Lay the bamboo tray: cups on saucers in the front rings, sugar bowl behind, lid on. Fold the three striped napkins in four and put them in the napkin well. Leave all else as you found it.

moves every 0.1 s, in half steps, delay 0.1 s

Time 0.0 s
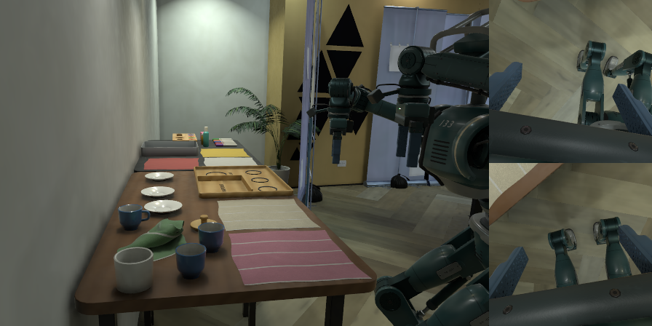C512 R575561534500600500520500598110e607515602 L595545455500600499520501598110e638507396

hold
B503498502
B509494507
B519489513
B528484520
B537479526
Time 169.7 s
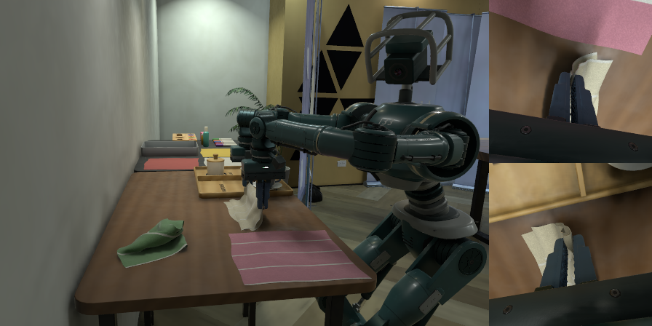C512 R508587543501600500598499519009e535536613 L518587489500600500402500481004e568534435

R521534503 L523534504
R519534504 L521534503
R514528504 L515528502
R511522502 L512522503e501504498
R507514500 L508516502e500500500
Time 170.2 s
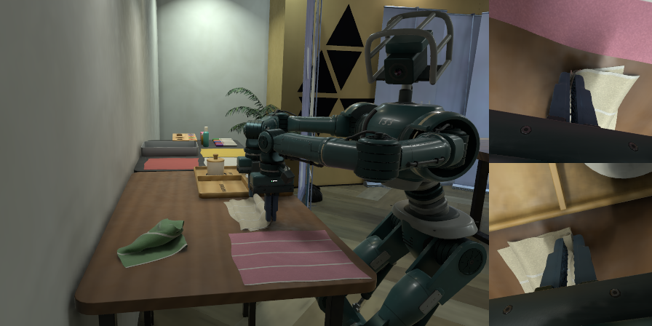C512 R513595544501600500598499519009e536541616 L523595490500600500402500481004e570539432

R504510500 L504512500
R502508501 L503506499
hold
hold
hold
R500498500501502503540 L500500500497500501540
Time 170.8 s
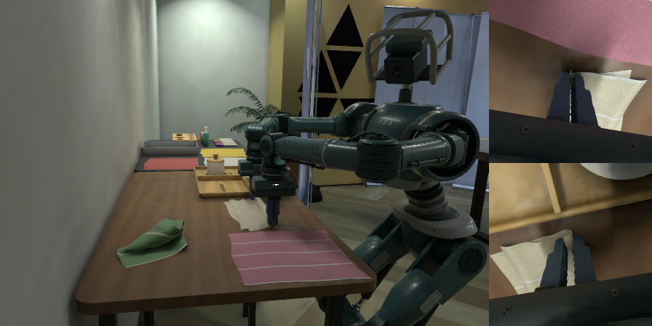C512 R514597544501600500598499519009e536542616 L524597491500600501402501481004e571539432

R500498500501502503540 L500500500497500501540
R506498501502502501540 L504498500499502502540
R512500503500500500540 L511498502500500500540
R515500502500500500540 L515498502500500500536
R515500502500500500540 L517498503
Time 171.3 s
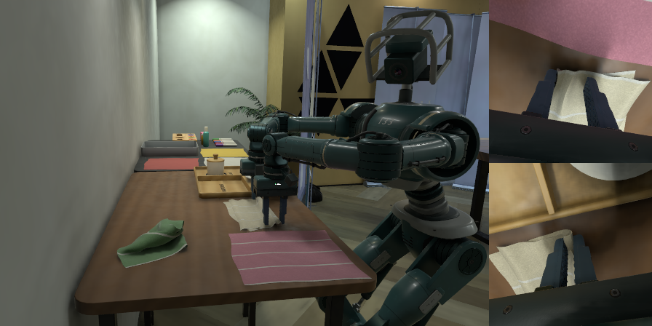C512 R515597544499600500598501518011e536541617 L526597491500600499402500482038e571539431

R517498503500500500540 L515498502
R517498503500500500536 L515498502
R517496503 L517498503
R517494503 L517496503
R515490502 L516490505
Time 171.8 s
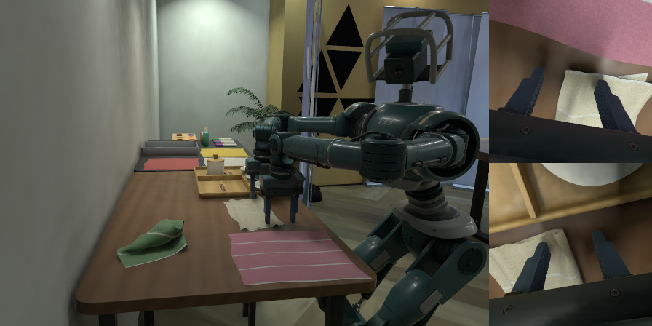C512 R520596545499600500598501518056e537541619 L530597491500600499402500482061e572538430

R512484503 L512482503
R506472501 L506470501
R500460500 L502462501
R492450498e499472497 L494452499
R486446496e500466493 L485446498
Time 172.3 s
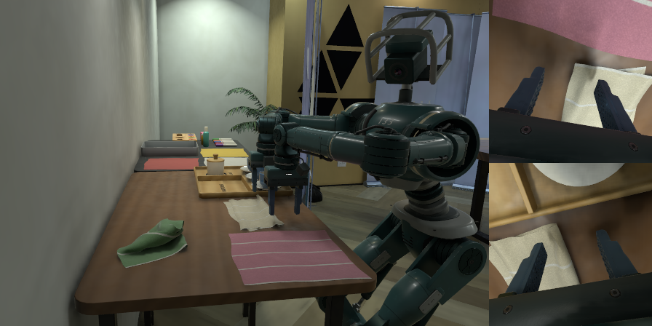C512 R521589545500600500598500518060e537539620 L532589492500600499402500482061e573536429

R477448496 L476446497e493476512
R471454494 L470452496e492474514
R471460494 L470460496
R477476496 L477478496
R485486498 L486486496
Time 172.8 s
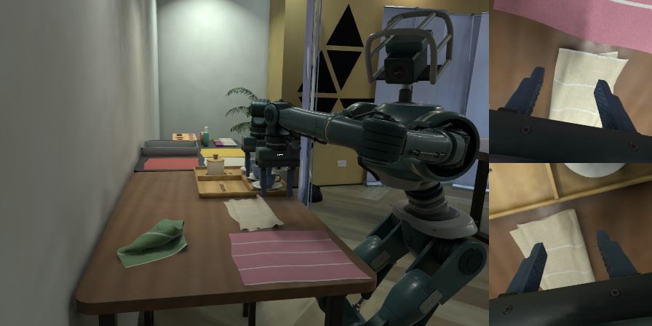C512 R515577544500600500598500518060e536531616 L525577491500600499402500482061e571529432

L496496500
hold
hold
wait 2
R500500500500500500517 L506498494500500500485
R500498500 L513498487
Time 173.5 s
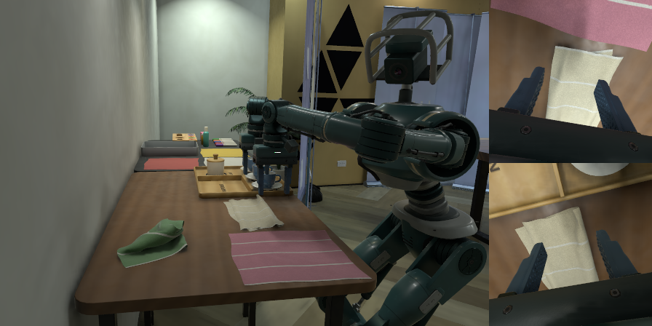C512 R514576544499600500598501518060e536530616 L524576491500600499402500482061e571529433

R500494500 L518496481
R500492500 L521496480
R500492500498500499500 L523496477
R501494498 L527496474
R500494500 L529494471
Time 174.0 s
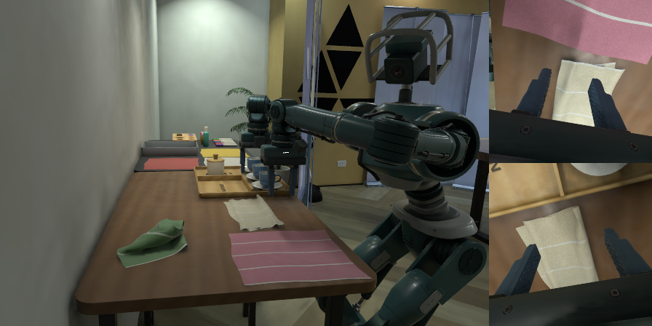C512 R514574544500600500598500518077e536530616 L530575485500600499402499482046e575529428

R500494500500498500500 L533492468
R499494497500496500500 L533494468
R499496497500494500500 L534494467
R500496496500492500500 L535494465
R501496494500490500500 L536494463
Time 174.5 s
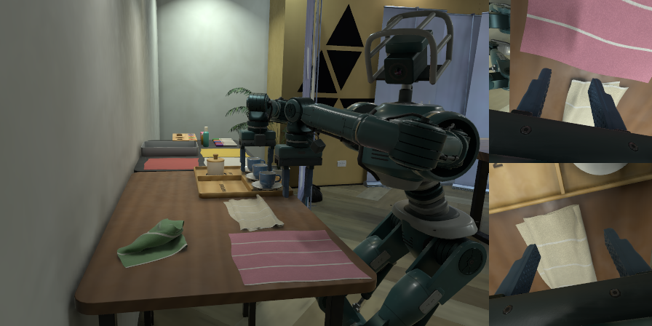C512 R514573544500600500598500521077e536529615 L539573477500600499402499482046e584529420

R502494489500484500500 L535494465501500498500
R500496488500482500500 L537492466
R501496487500478500500 L538492464
R502496485500476500500 L536494463500500500500
R503496483500472500500 L535494465
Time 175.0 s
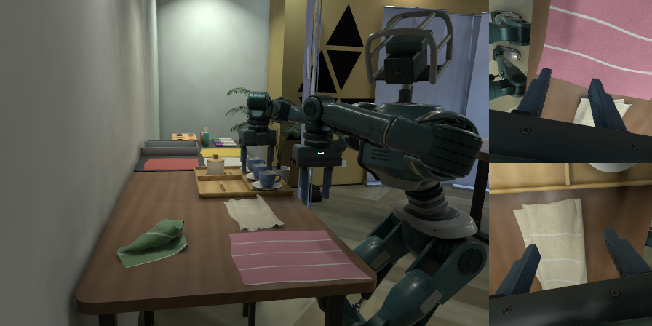C512 R514572540500600499593500537077e536529613 L548572467500600500402500482046e596530412

R503496483500470500500 L533494468
R502496480500468500500 L532494470
R503496479500468500500 L529496471
R503496479500466500500 L526496471
R502496478500464500500 L524496475
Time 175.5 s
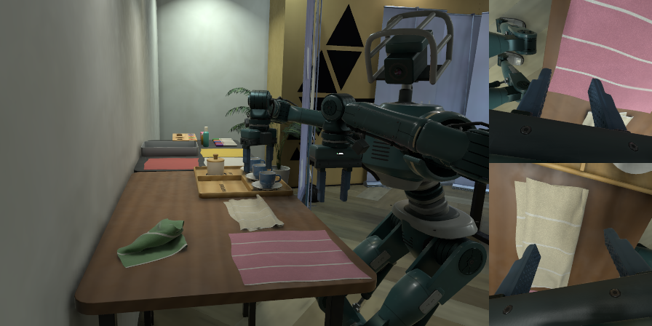C512 R515571535500600500576500565077e534529607 L558570458500600500402500482046e610532407

R502496478500464500500 L521496480
R503496476500462500500 L519496483
R503496476500462500500 L515496486502500501500
R504496477500462500500 L511498490
R504498477500464500500 L506500494
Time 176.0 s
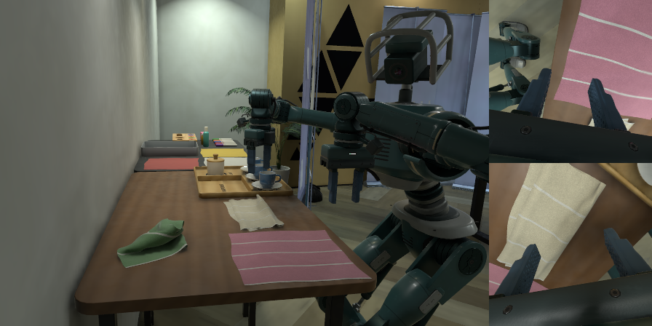C512 R516570529501600500552500585077e534528602 L562569454499600500402499482046e616533405

R503498476500464500500 L501500498
R502496478499464502500
R503496479499464502500
R503496479500466500500
R503498479500468500500
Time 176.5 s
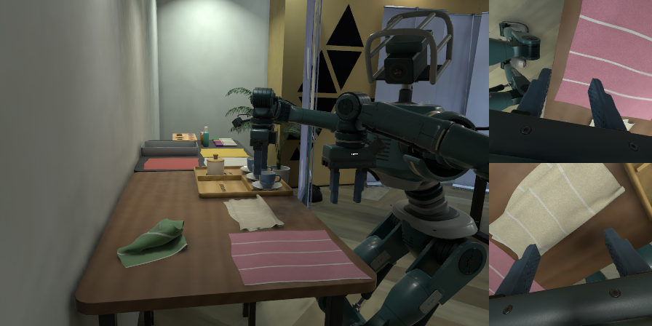C512 R517569523500600499521501598077e533528597 L562569454499600500402499482046e617533405

R502498480500470500500
R501498482500472500500
R500498484500474500500
R502498485500478500500
R503498488500480500500
